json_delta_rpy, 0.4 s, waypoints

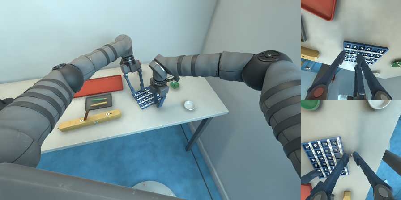R 546 47 29, 0 0 -100, -76 -65 0, 16. L 607 175 50, -35 -30 -88, 65 -76 0, 40. Camera 95 13 620, 62 11 -78, 17 -99 0

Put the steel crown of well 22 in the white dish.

{"right": {"position": {"x": -0.8, "y": -0.1, "z": -16.8}, "rotation": {"roll": 0.0, "pitch": 0.0, "yaw": 0.1}, "grip": 0.10}}
